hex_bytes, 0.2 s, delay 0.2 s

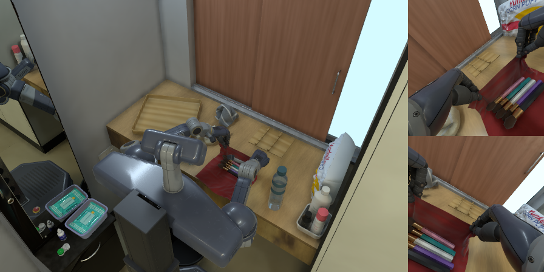R 231 1341 1129, 7 91 40, 55 -37 74, 0, tips 16 52 122, 23 51 126, 4 48 126, -12 47 121, -28 49 109. L 93 1344 1242, 27 96 -4, -81 20 -56, 0, tips 15 -41 126, 17 -53 126, 4 -48 126, -13 -47 122, -28 -49 109. Base. Camera 2235, -1 72 70, 100 1 0

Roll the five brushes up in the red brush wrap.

8067707DB7AB8127EEFFF80080080080080080080080080080080080080080080082A8877FE88C81B834FFF800800800800800800800800800800800800800800800800800800
